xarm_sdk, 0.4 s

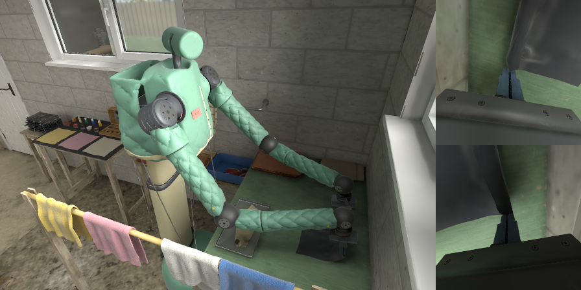R 908 -162 888, 17 1 -99, 99 0 17, 2. L 908 59 888, 17 0 -99, -99 0 -17, 2. Base. Camera 729 -1071 1974, -35 77 -53, 92 38 -6
right.set_servo_cartesian([907.7, -162.3, 888.5, 170.1, -0.3, 90.2])
right.set_gripper_position(12)
left.set_servo_cartesian([907.7, 58.8, 887.9, -170.1, 0.0, -90.2])
left.set_gripper_position(17)
base.move(0.0, 0.0, 0.0)

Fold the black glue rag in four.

right.set_servo_cartesian([890.2, -163.2, 905.4, 170.5, 0.1, 90.2])
right.set_gripper_position(22)
left.set_servo_cartesian([891.0, 59.7, 905.7, -170.7, 0.1, -90.2])
left.set_gripper_position(32)
base.move(0.2, 0.0, 0.0)
